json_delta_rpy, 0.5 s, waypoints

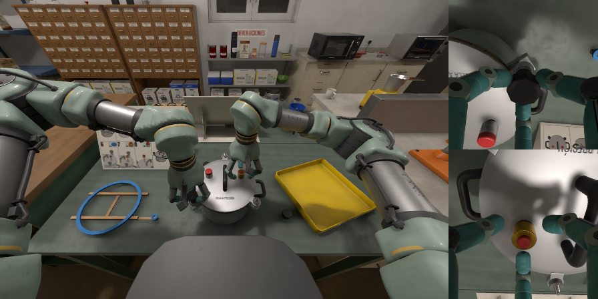R 445 -61 159, -1 0 -100, 47 88 0, 45, tips 0 -31 147, 26 16 146, -27 15 146. L 350 97 164, -1 0 -100, -59 81 0, 29, tips 0 23 146, 19 -11 145, -20 -12 146. Base. Head 0 42. Camera 110 1 576, 74 0 -68, 0 -100 0

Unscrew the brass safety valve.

{"right": {"position": {"x": -0.4, "y": 0.2, "z": 0.0}, "rotation": {"roll": 0.0, "pitch": -0.2, "yaw": 2.3}, "grip": 0.16, "thumb": {"thumb_x": 0.0, "thumb_y": 12.6, "thumb_z": 0.0}, "index": {"index_x": -9.0, "index_y": -6.0, "index_z": 0.0}, "middle": {"middle_x": 10.4, "middle_y": -6.2, "middle_z": 0.0}}, "left": {"position": {"x": 0.2, "y": 0.3, "z": 1.8}, "rotation": {"roll": 0.0, "pitch": -0.2, "yaw": 2.3}, "grip": 0.09, "thumb": {"thumb_x": 0.0, "thumb_y": -24.3, "thumb_z": -13.3}, "index": {"index_x": -28.4, "index_y": 15.3, "index_z": -19.1}, "middle": {"middle_x": 29.6, "middle_y": 18.3, "middle_z": -21.2}}, "base": {"forward": -0.1, "left": 0.0, "turn_left": 0.0}, "head": {"pan": -0.1, "tilt": 0.0}}
